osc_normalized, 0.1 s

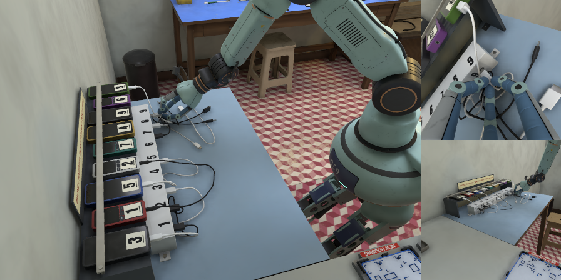R 554 -297 38, 78 -11 -62, -63 -20 -75, 5, tips 0 -13 146, 10 3 147, -9 3 147. Base. Camera 615 573 672, -18 -73 -66, -97 25 0

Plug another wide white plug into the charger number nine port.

[0.002, 0.004, -0.006, -0.027, 0.007, 0.000, 0.96, 0.000, 0.000, 0.000, 0.000, 0.000, 0.000, 0.000, 0.000, 0.000, 0.000, 0.000, 0.000]
